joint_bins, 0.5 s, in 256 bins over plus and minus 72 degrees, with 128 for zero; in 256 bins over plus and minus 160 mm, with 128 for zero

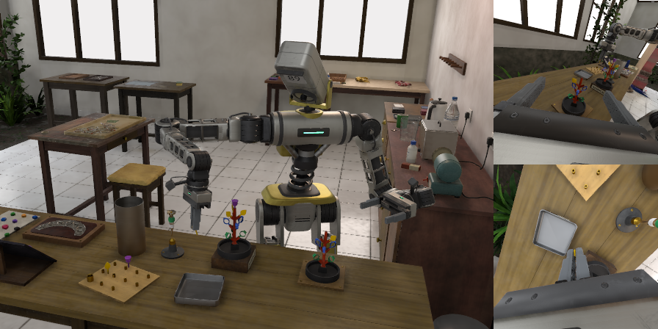R joints 98 92 -102 116 -98 83 -86, 351 -438 985, 9 -8 -99, -93 -36 -6, 4. L joints -4 19 13 116 -80 79 -64, 380 145 1017, 29 -95 -9, -96 -30 0, 110. Torso joints 461. Base. Camera 1675 -481 1649, -93 14 -33, 14 99 2

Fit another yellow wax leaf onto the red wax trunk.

134 104 126 134 147 126 164 14 128 128 128 128 128 128 127 255 129 128 128 128
